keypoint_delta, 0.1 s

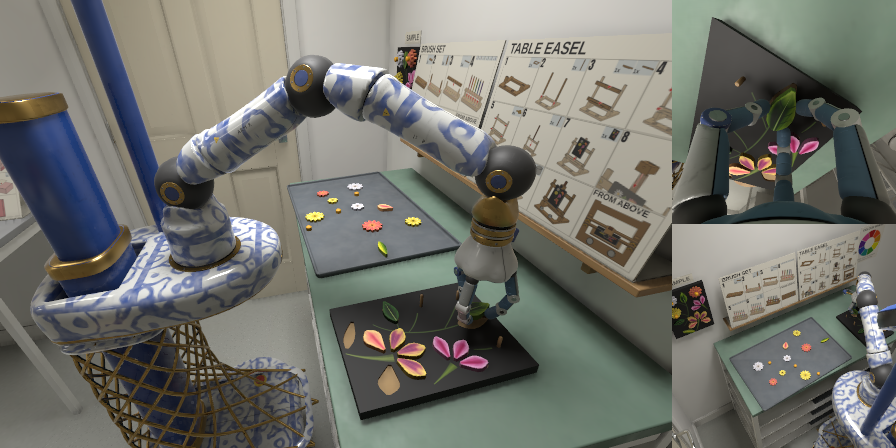R 220 416 416, 0 100 0, 23 0 -97, 34, tips 0 -27 147, 21 11 147, -21 12 146. Base. Camera 470, -3 49 87, 100 6 0

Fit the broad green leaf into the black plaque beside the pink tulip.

R500502500504500485497499515t500503499i499498499m501498500 B500500500
